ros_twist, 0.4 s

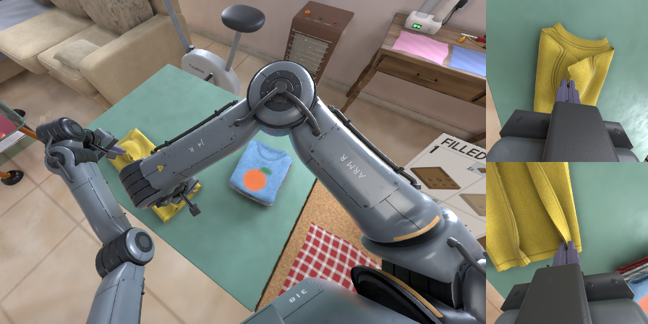R 453 65 830, 22 -9 -97, 38 -91 17, 5. L 716 258 852, 26 -11 -96, 37 -91 21, 3. Camera 214 -28 1409, 38 -20 -90, -46 -89 0

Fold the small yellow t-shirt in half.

right_twist: {linear: {x: -0.001, y: 0.007, z: -0.008}, angular: {x: -0.08, y: -0.04, z: 0.00}}
right_gripper: {position: 0.007}
left_twist: {linear: {x: -0.005, y: 0.016, z: -0.036}, angular: {x: -0.12, y: -0.02, z: 0.00}}
left_gripper: {position: 0.001}
